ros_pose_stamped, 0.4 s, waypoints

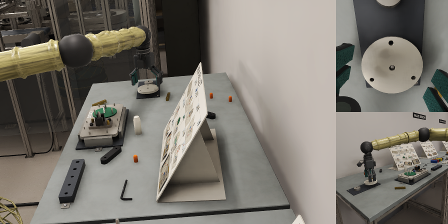R 932 -124 50, 1 0 -100, 67 -74 1, 111. Base. Camera 226 -1653 672, 42 80 -42, 86 -50 -8
pose: {position: {x: 0.9324, y: -0.1244, z: 0.0499}, orientation: {x: 0.934, y: 0.358, z: 0.005, w: 0.003}}
gripper: {position: 0.1113}
base: {forward: 0.0000, left: 0.0000, turn_left: 0.000}

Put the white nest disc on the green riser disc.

pose: {position: {x: 0.9331, y: -0.1272, z: 0.0490}, orientation: {x: 0.934, y: 0.358, z: 0.006, w: 0.004}}
base: {forward: -0.0001, left: 0.0000, turn_left: -0.001}
